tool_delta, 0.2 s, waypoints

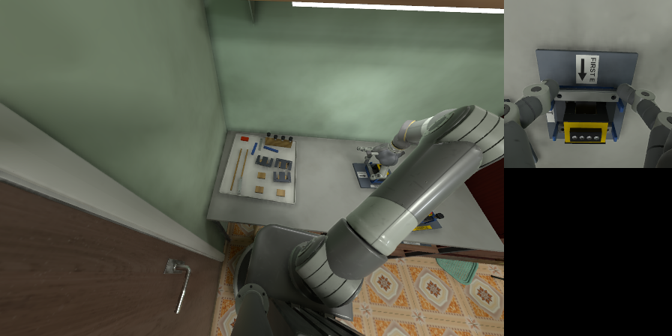R 630 760 472, -1 100 2, 4 -2 100, 74, tips 0 -49 176, 30 125 157, 0 48 178, -30 124 157. Base. Camera 835, 0 85 53, 100 0 0

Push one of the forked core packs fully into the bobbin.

R505500516499500501476t500507499i500498502m500487499r500497502 B500500500
